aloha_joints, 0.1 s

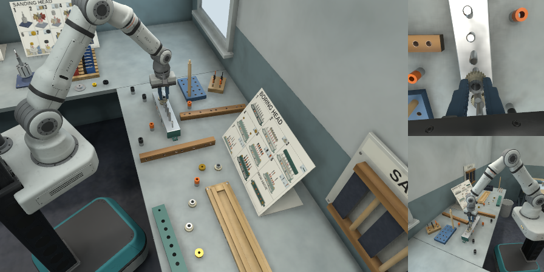R joints 0 38 106 0 36 -62, 584 0 114, -1 0 -100, -89 46 0, 20. Torso joints 552. Base. Camera -95 -858 1019, 51 45 -73, 69 -72 4
[-0.001, 0.666, 1.846, -0.001, 0.635, -1.090, 0.18, 0.552, 0.000, 0.000, 0.000]

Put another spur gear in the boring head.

[0.000, 0.702, 1.846, 0.000, 0.598, -1.091, 0.00, 0.552, 0.000, 0.000, 0.000]
